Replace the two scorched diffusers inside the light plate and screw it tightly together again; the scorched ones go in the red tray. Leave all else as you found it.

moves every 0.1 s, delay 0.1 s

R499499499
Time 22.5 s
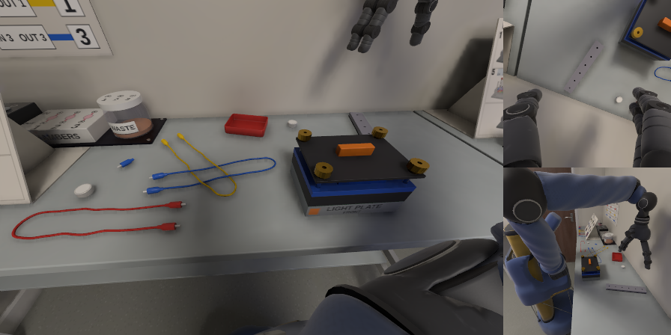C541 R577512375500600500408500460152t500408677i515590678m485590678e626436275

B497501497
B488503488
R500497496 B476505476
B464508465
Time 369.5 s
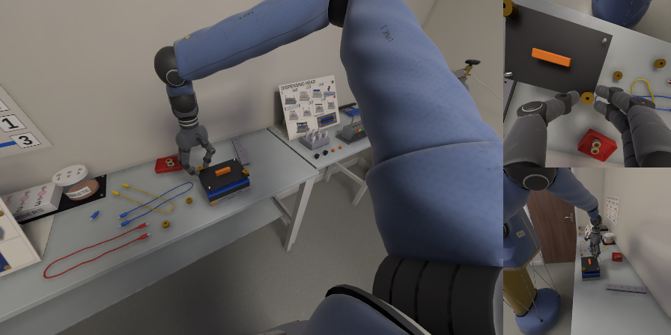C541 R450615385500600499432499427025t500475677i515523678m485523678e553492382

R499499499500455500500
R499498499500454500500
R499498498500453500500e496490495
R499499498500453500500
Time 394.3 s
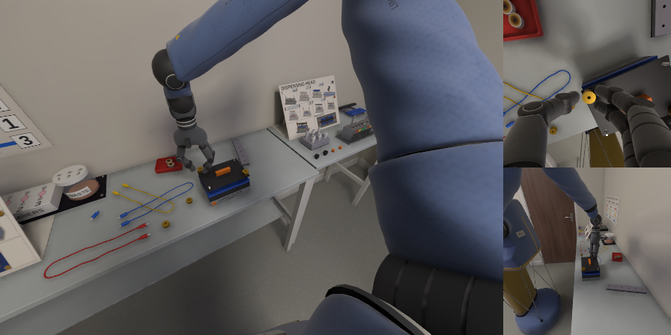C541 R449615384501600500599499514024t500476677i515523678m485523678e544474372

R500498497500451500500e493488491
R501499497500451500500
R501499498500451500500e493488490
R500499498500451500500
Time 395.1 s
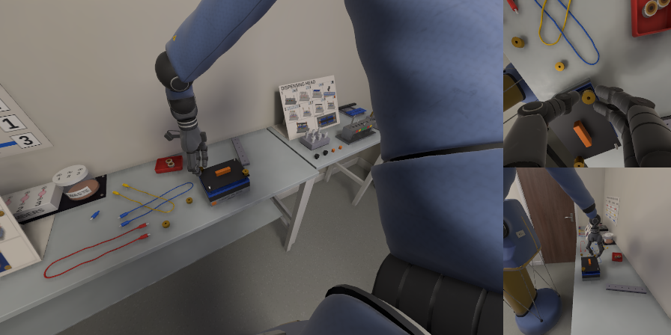C541 R450616384500600501492499600024t500476677i515523678m485523678e537462362

R500499499500496500500
hold
hold
R499500498500501500500t500506500i500495500m500495500e502506506
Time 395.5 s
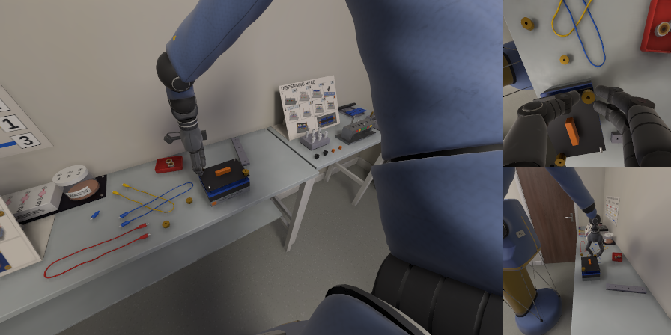C541 R450615384500600501476499597024t500476677i515523678m485523678e536460361

R499501498500502500500e505511510
R500501499500502500500t500506500e506512511
R499499499500502500500i500495500m500499500e506510509
R499499499500503500500t500501499i500495500e503508507
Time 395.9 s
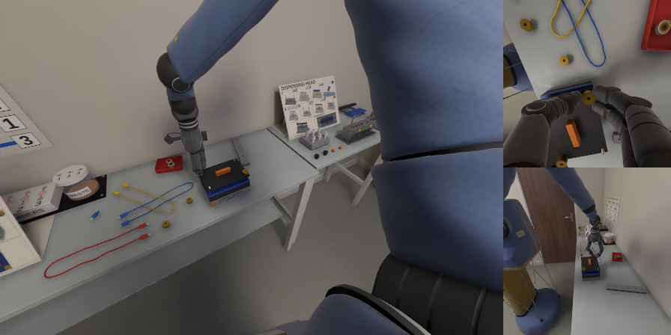C541 R450616384500600500478500598016t500480677i515519678m485519678e538463363

R499499499500506500500t500505498i500498499m500497499e504509508
R498499498500522500500t500512495i500495497m500492497e516529524
R498500498500540500500t500516494i500492496m500489496e528553539
R499500500500548500500i500492497m500487496e522549533
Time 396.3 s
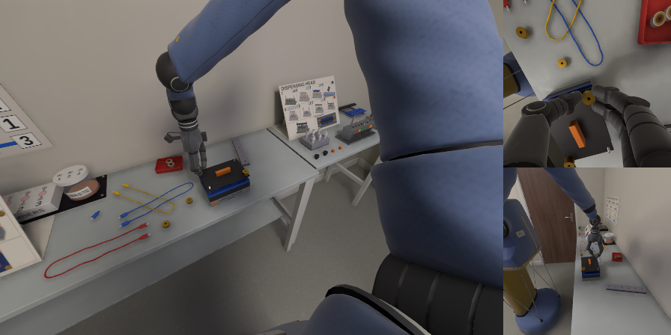C541 R450616384500600500495500600014t500482677i515516678m485520678e543470369

R499499500500549499500t500515494i500491497m500486495
R499499499501549499500t500517493i500491497m500486495
R499499499501549500500
R499499499500549500500
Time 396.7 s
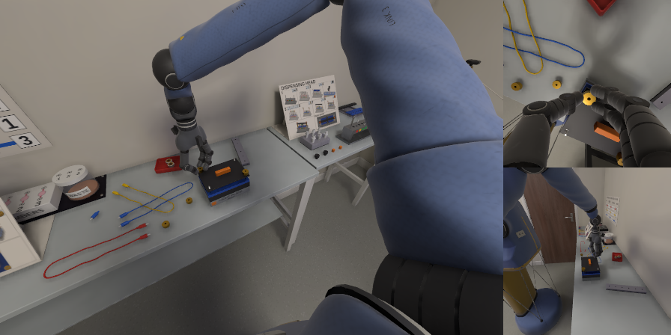C541 R449616384500600501564499577012t500483676i515515677m485519678e549484378

R500499499500549500500e502514508
R500499499500548500500
R500499498500546500500
R500499498500544499500e499507503
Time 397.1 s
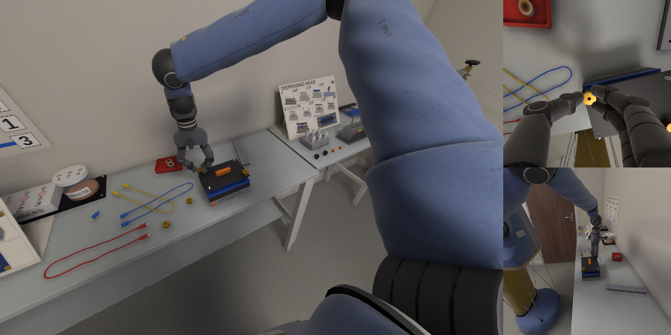C541 R449616385500600500599500513011t500483676i515515677m485519678e551490382

R500499498500545499500e497501500
R500499498500546500500
R500499498500546500500
R501500498500547500500e503513506
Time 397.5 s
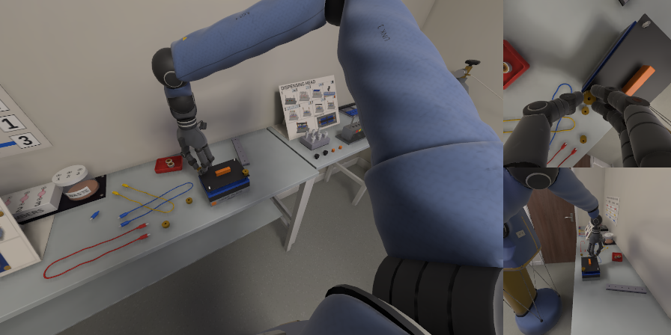C541 R450616385500600500584500446012t500483676i515515677m485519678e552493383

R500499497500547500500
R500499497500547500500
R499500497500547500500e503513505
R499499497500546500500
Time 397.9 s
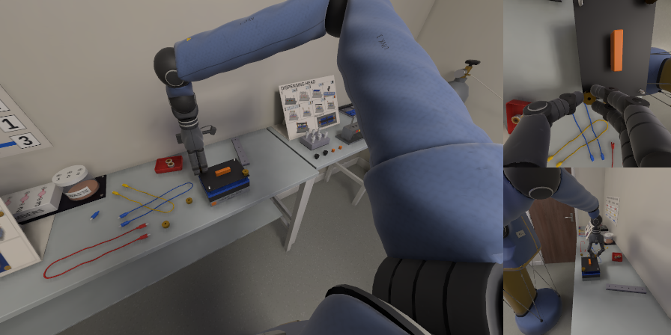C541 R450616385500600499536500407012t500483676i515515677m485519678e554498385

R499499496500546500500
R499500497500543500500e500501501
R498499497500536500500e497489496
R498499497500531500500m500485494e498493497
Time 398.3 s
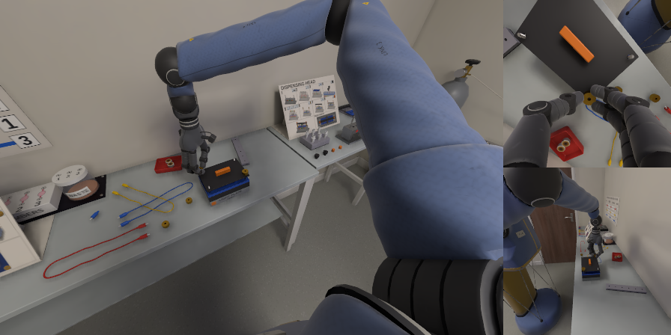C542 R450616385500600499460499408011t500483676i515515677m485519678e555500386

R498499497500530500500e498489495
R498499498500530500500e499492497
R498499498500530500500
R498499498500530501500e503508503
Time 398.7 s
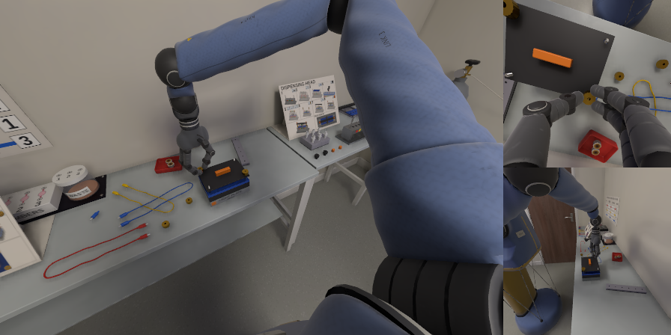C541 R451616385500600500422500437011t500483676i515515677m485518678e554496385

R498499498500530501500
R498499498500530500500
R498499498500530500500e500505502
R497499498501526500500e499494498
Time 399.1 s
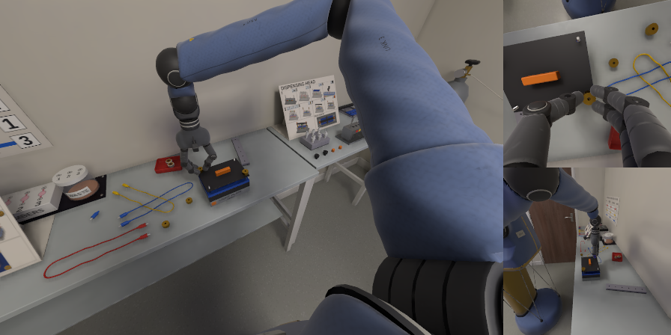C541 R451616385500600499403499478011t500483676i515514677m485519678e555499386

R498499499501518500500e497490496
R498499499500512500500
R499499499500495500500e503507503
hold
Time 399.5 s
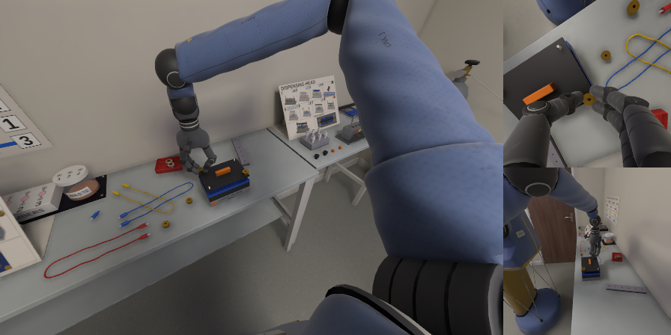C541 R451616384500600500400500507011t500482676i515513677m485519678e554496385

hold
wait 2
Rt500509497i500497499m500492498
Rt500501500i500500501m500499500
R499498499t500498500i500501500m500501500
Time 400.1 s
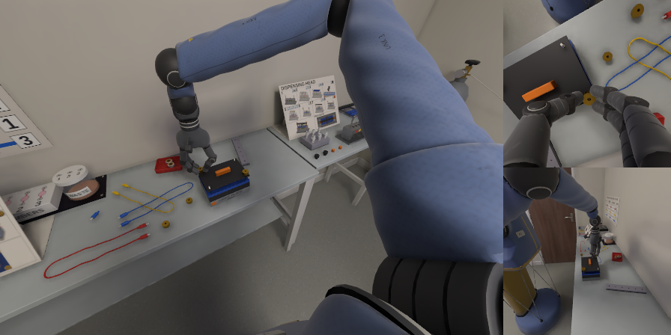C541 R451616384500600500400500499012t500482677i515514677m485519678e554497385

Rt500497500i500503500m500503500
Rt500497499i500504499m500503499
Rt500492499i500510500m500508499
Ri500511501
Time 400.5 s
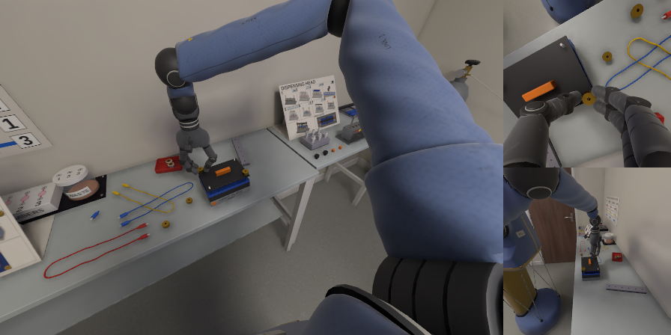C541 R451616384500600500400500499019t500479677i515518677m485522678e555497385

Rm500503500
R500498498i500504501
R499491498
R499483498500498500500
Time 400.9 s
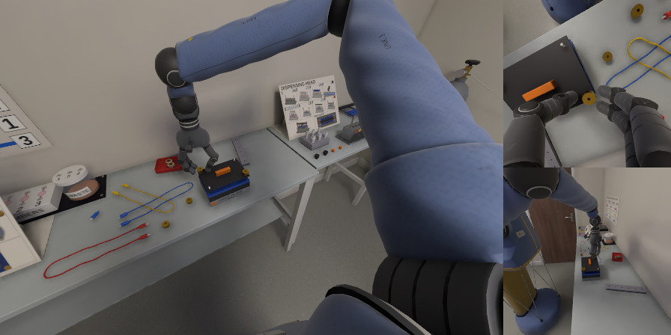C541 R451615384500600500400500499032t500472676i515527678m485527678e555497385

R496481493500489500500t500500501
R492484486500480500500
R484489474500473499500e483487494
R478495463500468499500e474486493
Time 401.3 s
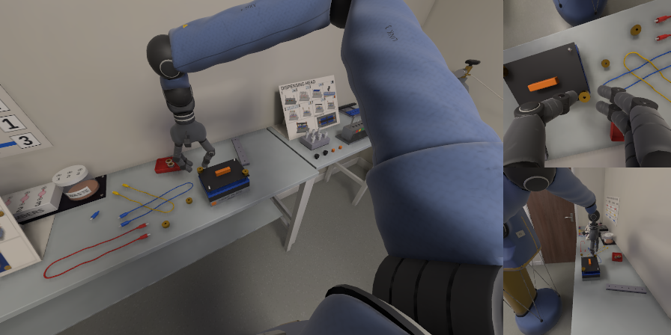C541 R448608380499600500403499478032t500472677i515527678m485527678e554493383

R475498458500466500500e472489494
R476498458500467500500
R478499459500467500500
R477499459499466500500
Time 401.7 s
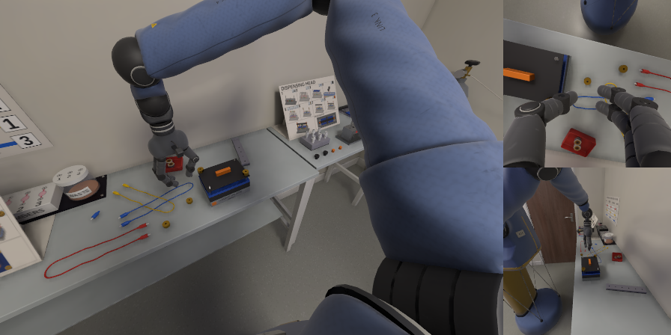C541 R438608363500600501427501432032t500472677i515527678m485527678e541487380

R476499459499466500500e470492491
R477500460500467501500e470491489
R480506465500467501500e473496492
R485514473499467500500e476503496
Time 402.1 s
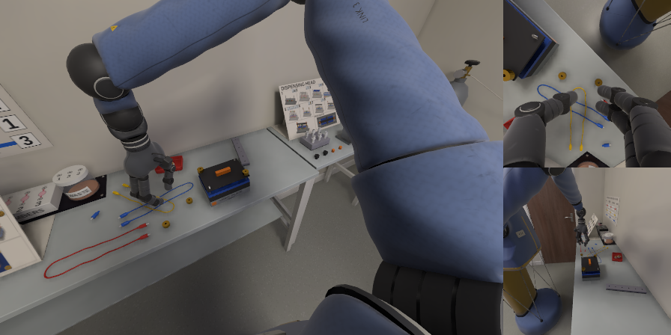C541 R429609345500600501471501404032t500472677i515527678m485527678e527482375

R491527484499466500500e480512501
R496537493500467500500e483518505
R499540497500469501500e486520507
R499538498500471501500
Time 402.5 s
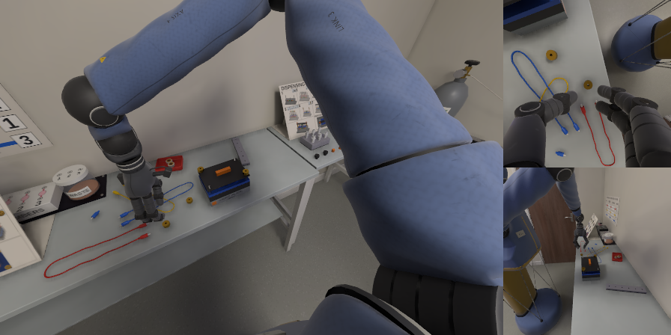C541 R425622340500600500522500402032t500472677i515527678m485527678e516485374

R500529499500477500500
R500519498500485500500
R500508499500493501500
hold
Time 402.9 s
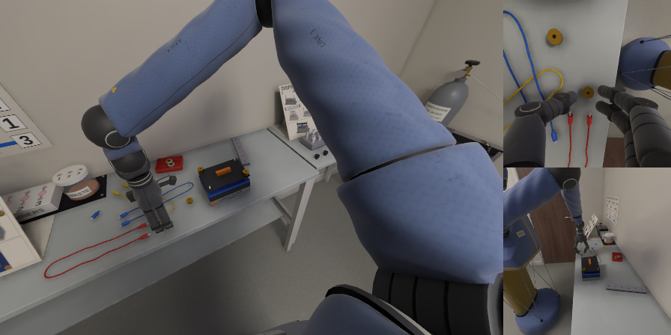C541 R425634339500600500550500413032t500472677i515527678m485527678e511492376

hold
hold
hold
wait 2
R500505499
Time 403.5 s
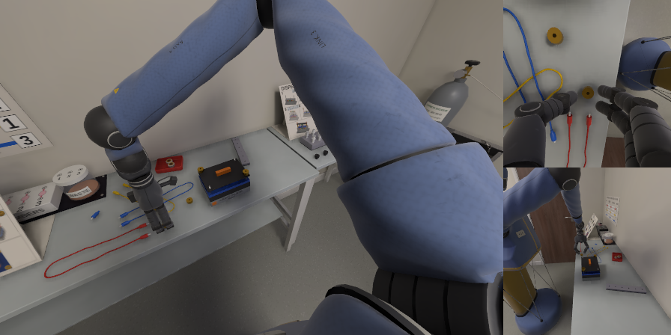C541 R425634340500600500550500414032t500472677i515527678m485527678e512493377

R500511499
R500513500
R500511500
R500506498
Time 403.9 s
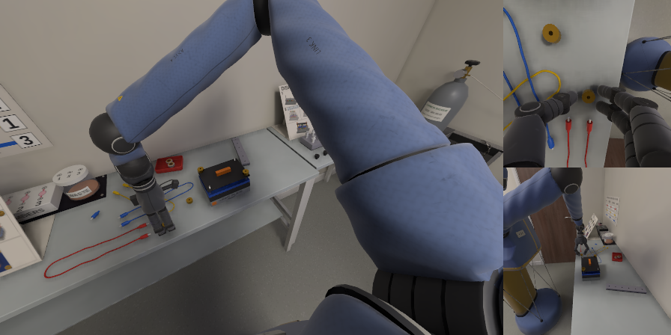C541 R425639340500600499550500414032t500472677i515527678m485527678e511496378

hold
hold
Rt500505500i500496500m500497501
Rt500506500i500495500m500496501
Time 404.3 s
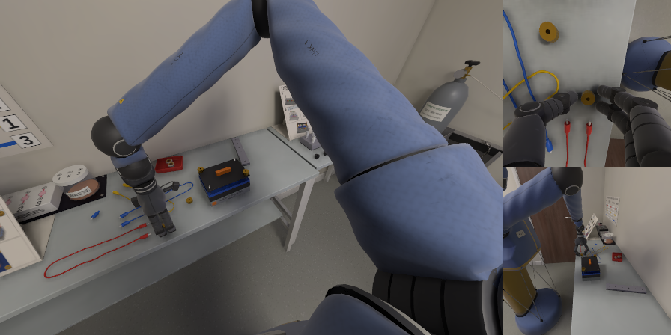C541 R426640340500600500550500414032t500472677i515527678m485527678e510497378

Rt500506500i500495500m500496500
R499499499t500506500i500495500m500494500
Rt500506500i500495500m500494500
Rt500506500i500495500
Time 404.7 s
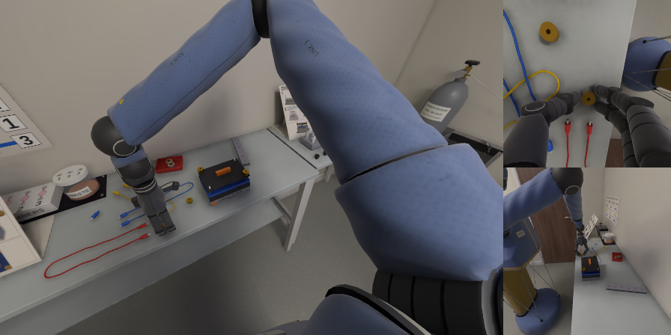C541 R425640340499600499550500414019t500479677i515521678m485521678e510497378

Rt500501500i500495500m500499500
Rt500502499i500499500m500498499
Rt500507497i500496498m500494498
Rt500512495i500493497m500491497
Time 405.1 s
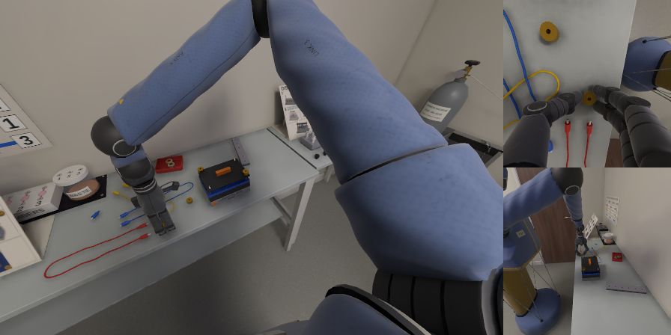C541 R425640340499600499550500414016t500481677i515518679m485520679e510497378

Rt500515494i500490496m500489496
Rm500489496
Rt500512495
Rm500488496
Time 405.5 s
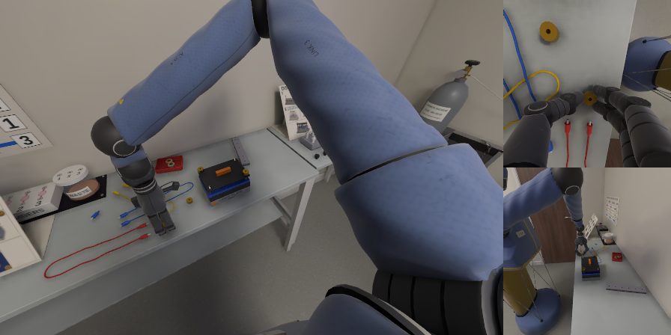C541 R425640340499600500550500414012t500483676i515518678m485519678e510497378

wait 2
R500494499e500494497
R500488499501498500500e502490496
R499482499501490500500e504487495
R499477499500482500500e506483493
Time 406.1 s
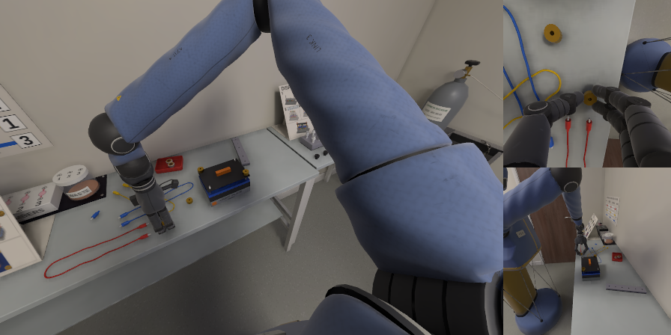C541 R426637340499600500553501415012t500483676i515518678m485519678e510494377

R499471499500476499500e508477491
R500467499500471499500e509473488
R500465499500468500500e511471486
R499464499500468500500
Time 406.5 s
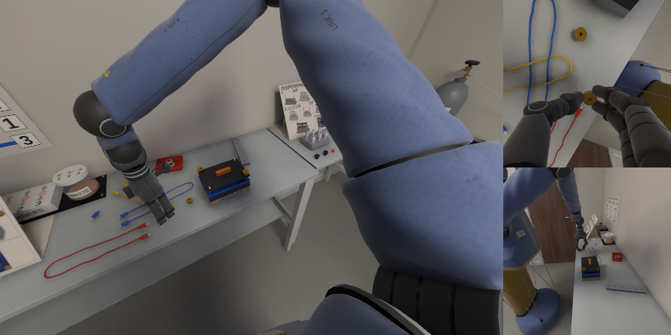C541 R426626340500600500578500438012t500483676i515518678m485519678e513484372

R501466500500468499500
R504469502499468499500
R510476505499468500500e518480490
R517485509500468500500e521482493
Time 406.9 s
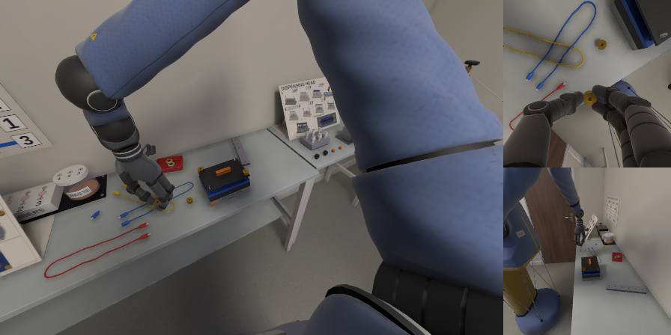C541 R427610341500600500599500489012t500483676i515518678m485519678e519472366

R524492512500468500500e524488497
R528496515500468500500e528492500
R530499516500468500500e528494500
R530499516500468499500e527494499
